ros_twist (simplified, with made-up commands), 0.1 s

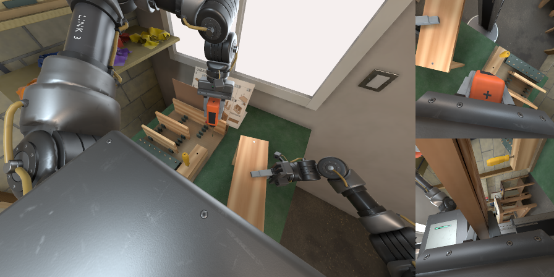R 355 -1 256, -63 78 0, 1 0 -100, 15. L 422 227 392, -28 -9 -96, -33 94 0, 42. Base. Head 34 55. Camera 110 40 762, 47 32 -82, 56 -83 0

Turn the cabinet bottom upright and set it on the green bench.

right_twist: {linear: {x: 0.000, y: 0.000, z: 0.000}, angular: {x: 0.00, y: 0.00, z: 0.00}}
right_gripper: {position: 0.000}
left_twist: {linear: {x: -0.101, y: 0.122, z: -0.180}, angular: {x: -0.01, y: 0.06, z: -0.46}}
left_gripper: {position: 0.032}
cmd_vel: {linear: {x: 0.000, y: 0.000}, angular: {z: 0.00}}
head: {pan: 0.00, tilt: 0.00}
